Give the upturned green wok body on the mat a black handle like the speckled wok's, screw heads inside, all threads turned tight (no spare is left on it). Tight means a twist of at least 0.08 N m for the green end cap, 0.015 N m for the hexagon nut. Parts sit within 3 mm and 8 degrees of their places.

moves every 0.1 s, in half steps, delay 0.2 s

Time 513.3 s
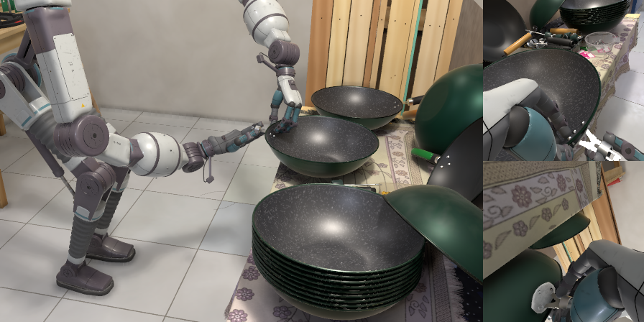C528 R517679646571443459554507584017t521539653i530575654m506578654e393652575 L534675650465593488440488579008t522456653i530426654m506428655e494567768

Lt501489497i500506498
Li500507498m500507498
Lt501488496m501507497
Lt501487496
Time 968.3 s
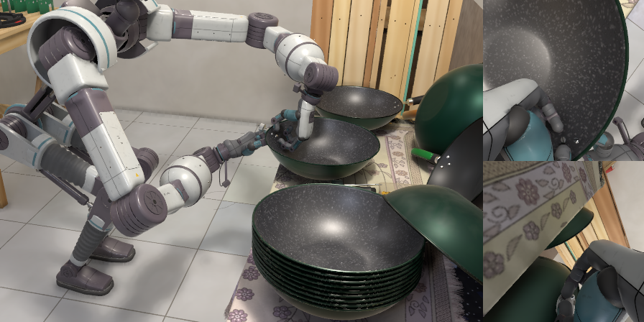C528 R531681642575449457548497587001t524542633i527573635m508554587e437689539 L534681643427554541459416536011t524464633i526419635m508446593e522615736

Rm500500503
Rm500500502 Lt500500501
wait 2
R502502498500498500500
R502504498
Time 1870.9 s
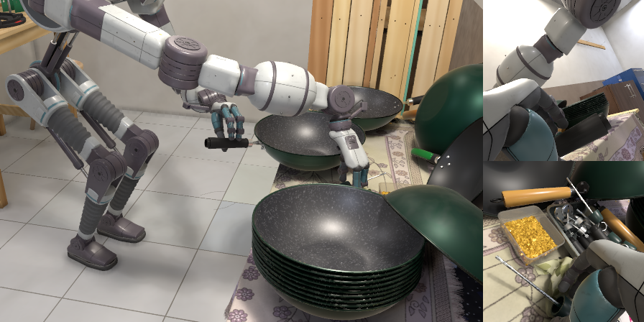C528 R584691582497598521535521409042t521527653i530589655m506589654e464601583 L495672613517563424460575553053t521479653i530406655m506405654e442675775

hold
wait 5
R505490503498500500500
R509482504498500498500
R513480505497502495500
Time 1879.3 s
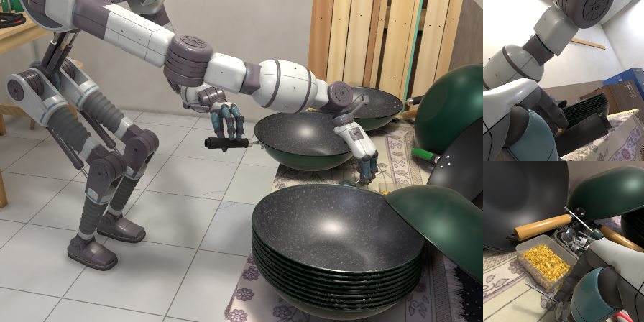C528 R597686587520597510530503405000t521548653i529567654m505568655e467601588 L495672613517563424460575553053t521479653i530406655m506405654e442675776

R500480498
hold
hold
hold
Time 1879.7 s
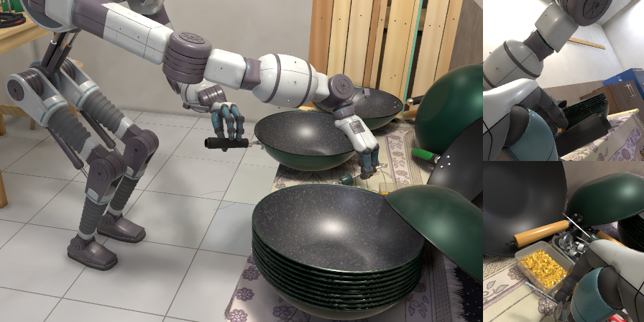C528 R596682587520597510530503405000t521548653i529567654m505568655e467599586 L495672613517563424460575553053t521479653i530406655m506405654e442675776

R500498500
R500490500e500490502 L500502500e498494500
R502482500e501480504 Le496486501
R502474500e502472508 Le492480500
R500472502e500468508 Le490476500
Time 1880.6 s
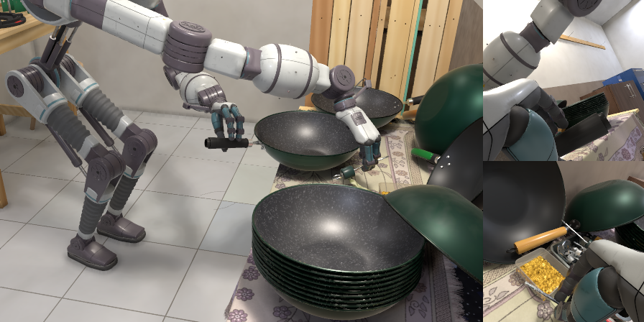C528 R597673587520597510530503405000t521548653i529567654m505568655e467588589 L495672613517562424460575553053t521479653i530406655m506405654e440668775

R500460500e498458509 Le491466498
R500460500e498458509 Le491466498
R500462500e498460511 Le493466497
R500468500e498462513 L500500500e493466497
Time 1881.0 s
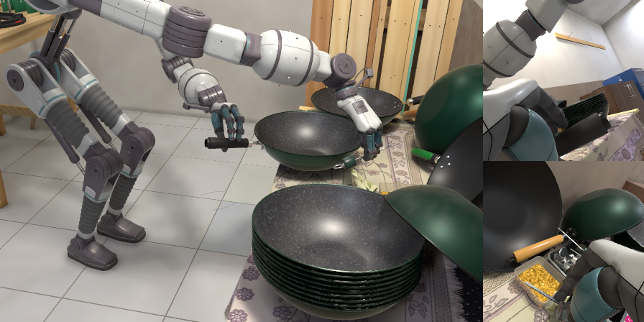C528 R597665586520597510530503405000t521548653i529567654m505568655e467579590 L495672613517562424460575553053t521479653i530406655m506405654e438660775

R498474502e500468510 Le493470495
R498478500e499474506 L500498500e495478497
R498486498e499480504 Le498484498
R500492500e501488504
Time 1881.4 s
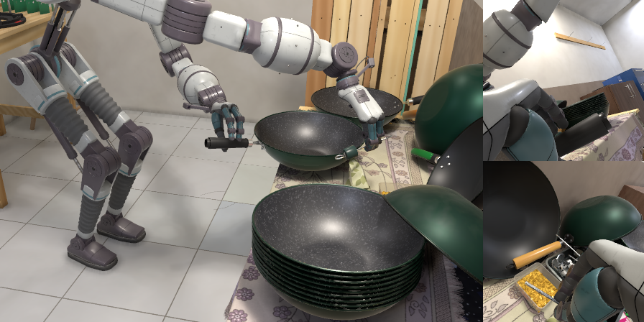C528 R597658587520597510530503405000t521548653i529567654m505568655e467572593 L495672613517563424460575553053t521479653i530406655m506405654e436654774

R500496500e500494502
R500500500
hold
hold
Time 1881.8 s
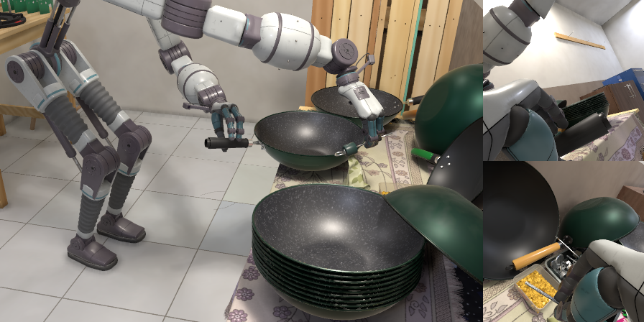C528 R597657587520597510530503405000t521548653i529567654m505568655e467570593 L495672613517563424460575553053t521479653i530406655m506405654e436653774

hold
hold
hold
hold
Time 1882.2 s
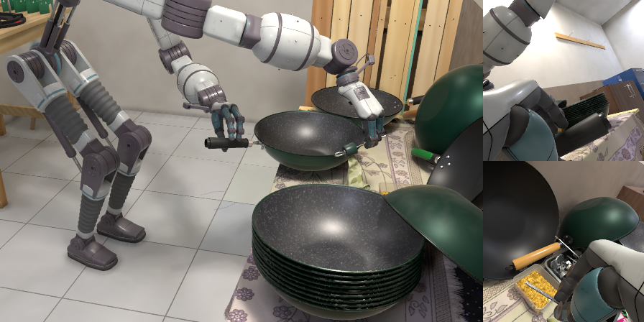C528 R597657587520597510530503405000t521548653i529567654m505568655e467571593 L495672613517563424460575553053t521479653i530406655m506405654e436653774

hold
hold
hold
hold
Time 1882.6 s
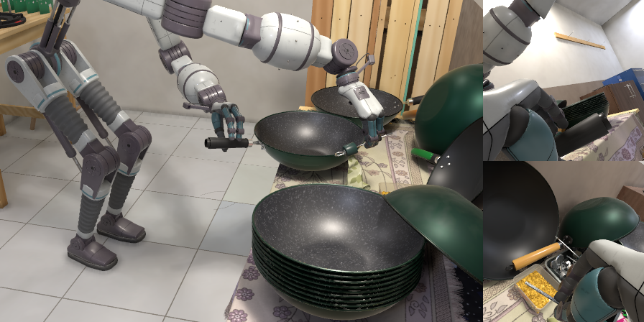C528 R597657587520597510530503405000t521548653i529567654m505568655e467570593 L495672613517563424460575553053t521479653i530406655m506405654e436653774

hold
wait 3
R473492485
R443484471500498500500
R429480459500496500500
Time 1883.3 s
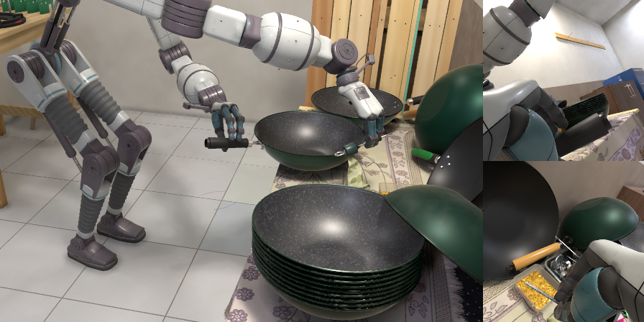C528 R595657586520597509530503405000t521548653i529567654m505568655e465570590 L495672613517563424460575553053t521479653i530406655m506405654e436653774

R429482463502494502500
R430484465
R430484467500496502500
R429490469500494502500
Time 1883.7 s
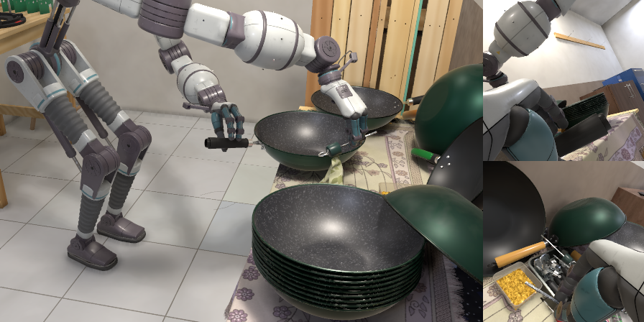C528 R580652578521597510533503406000t521548653i529567654m505568655e453564568 L495672613517563424460575553053t521479653i530406655m506405654e436653774

R427494472502494502500
R424498475502494502500
R424500478500492502500
R424500478500492502500
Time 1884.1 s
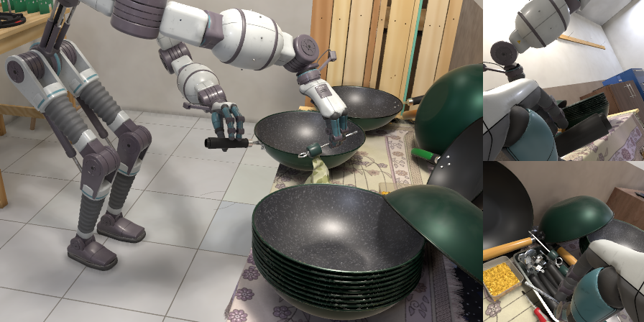C528 R562650572520597511538503407000t521548653i529567654m505568655e439561553 L495672613517563424460575553053t521479653i530406655m506405654e436653774

R422500479500494502500
R422500479502494502500
R425502480502492502500
R425502480500492502500
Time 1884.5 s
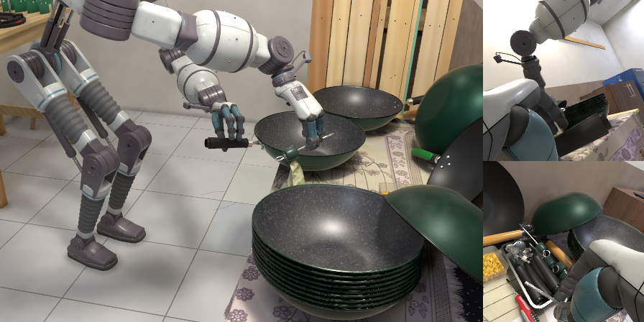C528 R548650568520597512542503409000t521548653i529567654m505568655e425559542 L495672613517563424460575553053t521479653i530406655m506405654e436653774

R429502482500494502500e438486464
R457500488
R487500496
hold
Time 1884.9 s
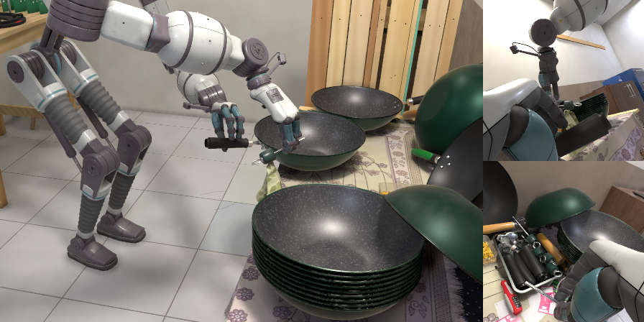C528 R533650564519597513546503411000t521548653i529567654m505568655e413557535 L494672613517563424460575553053t521479653i530406655m506405654e436653774

hold
hold
hold
hold
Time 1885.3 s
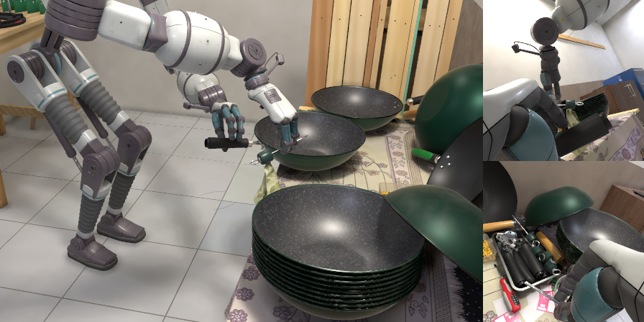C528 R534650565518597513546503411000t521548653i529567654m505568655e413557535 L495672613517563424460575553053t521479653i530406655m506405654e436653774

R500498498
hold
hold
hold
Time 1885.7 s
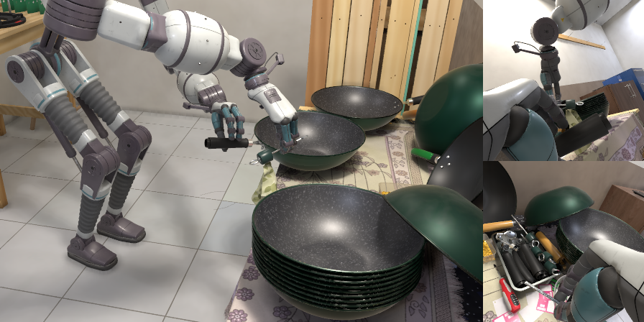C528 R534650564518597513546503411000t521548653i529567654m505568655e413557535 L495672613517563424460575553053t521479653i530406655m506405654e436653774

hold
hold
hold
hold
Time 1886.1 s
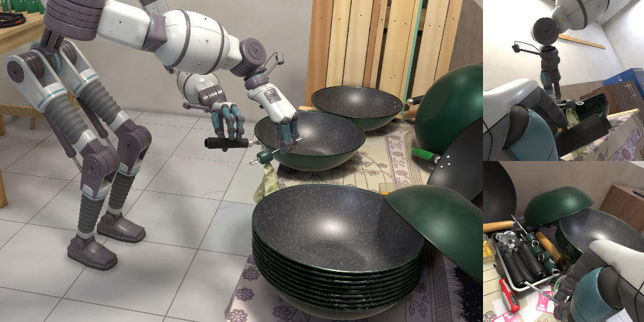C528 R534650564518597513546503411000t521548653i529567654m505568655e413557535 L495672613517563424460575553053t521479653i530406655m506405654e436653774

hold
hold
hold
hold
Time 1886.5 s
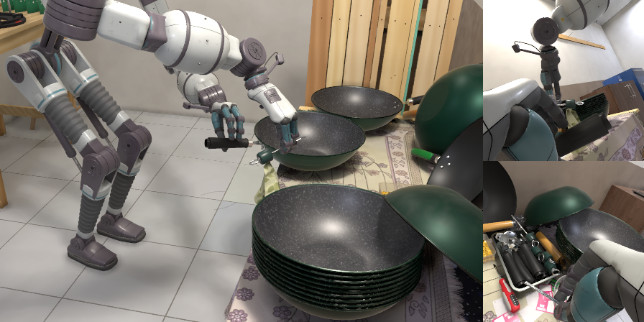C528 R534650564518597513546503411000t521548653i529567654m505568655e413557535 L495672613517563424460575553053t521479653i530406655m506405654e436653774

hold
hold
hold
hold
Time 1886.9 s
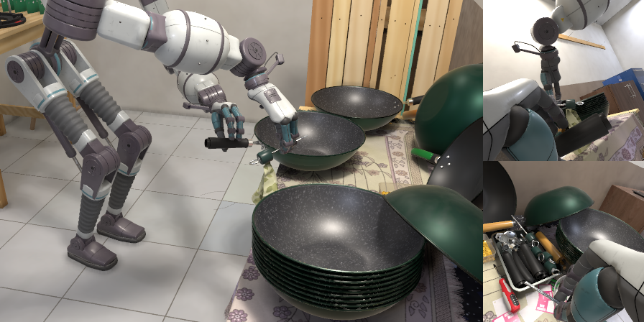C528 R534650564518597513546503411000t521548653i529567654m505568655e413557535 L495672613517563424460575553053t521479653i530406655m506405654e436653774

hold
hold
hold
hold
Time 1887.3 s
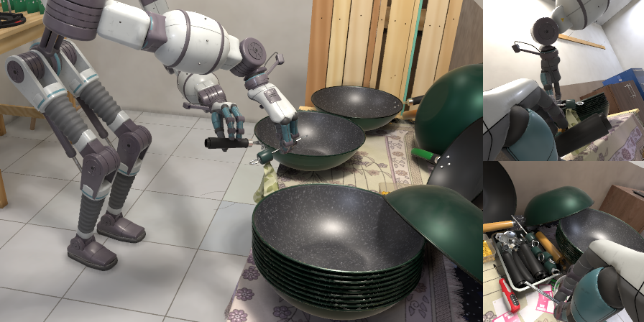C528 R534650564518597513546503411000t521548653i529567654m505568655e413557535 L495672613517563424460575553053t521479653i530406655m506405654e436653774

hold
hold
hold
hold
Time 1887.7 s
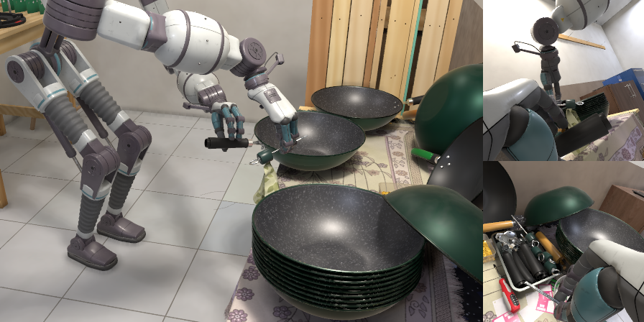C528 R534650564518597513546503411000t521548653i529567654m505568655e413557535 L495672613517563424460575553053t521479653i530406655m506405654e436653774

hold
R507498505505496505500t502518494i500489496m501494497 L495476527t500502500i500497500m500498500
R516498507510494508500t503523491i500486494m501492496 L490450551502500498500t500506500i500494500m500495500
R520494508510494510500t503524491i500485494 L495444544504506489500t500508500i500491500m500492500
R518494509510492510500i499485494 L504448520508512480500t500507500
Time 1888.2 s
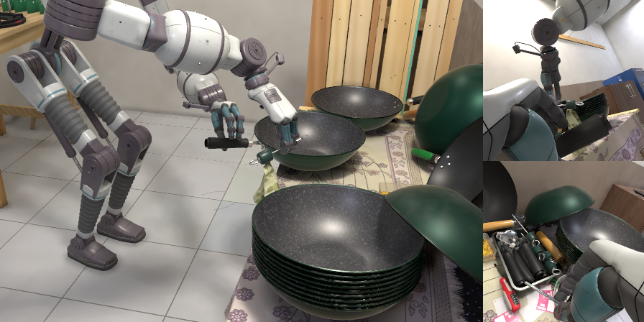C528 R535650565515597517548508412000t521548653i530567655m506568655e414557535 L494667618517563424460575553057t521480653i530404655m506403654e436651780

R520496506512492510500 L513450504511514473500
R520498506512494510500 L516454497511514473500
R520496508510494508500 L515454495511514473500
R518494509510494508500 L515456495511514473500
